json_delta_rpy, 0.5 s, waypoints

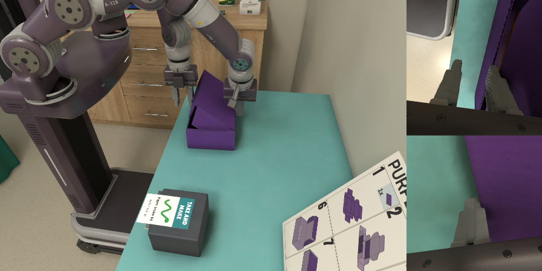R 535 8 69, -1 25 -97, -100 -4 0, 0. L 357 -4 95, 2 -3 -100, 100 5 1, 35. Base. Camera 572 -717 599, -16 73 -66, 98 18 -4

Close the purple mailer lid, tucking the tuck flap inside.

{"right": {"position": {"x": -1.0, "y": 0.1, "z": -0.3}, "rotation": {"roll": 0.0, "pitch": 0.3, "yaw": 0.0}}, "left": {"position": {"x": 19.0, "y": -1.1, "z": -21.3}, "rotation": {"roll": -5.7, "pitch": -7.7, "yaw": -0.1}}}
